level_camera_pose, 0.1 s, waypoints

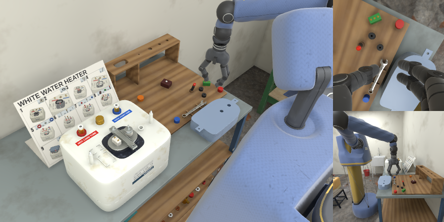R 287 956 1211, 0 100 -2, 91 0 -41, 36, tips 0 -30 177, 15 28 178, -15 29 178. Base. Camera 1113, 5 70 71, 100 -7 0
R572739553500600498591500459036t500500500i500500500m500500500 B500500500

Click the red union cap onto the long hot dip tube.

R579745561499600498591501459036t500499500m500500499 B500499500
